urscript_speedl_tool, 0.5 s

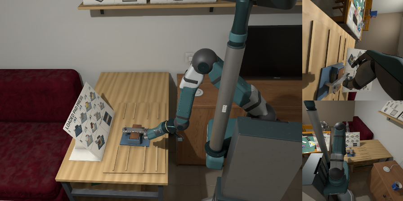R -49 954 890, -33 68 65, -89 0 -46, 30, tips 15 16 125, 15 78 126, 6 44 74. Base. Camera 1099, -3 63 78, 100 4 0

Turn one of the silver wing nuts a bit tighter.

speedl(in_tool([0.000, 0.000, 0.000, 0.00, 0.00, 0.00]), a=5)
rq_move(175)
set_thumb([0.000, 0.000, 0.000])
set_index([0.000, 0.000, 0.000])
set_middle([0.000, 0.000, 0.000])
set_base([0.286, 0.034, 0.481])
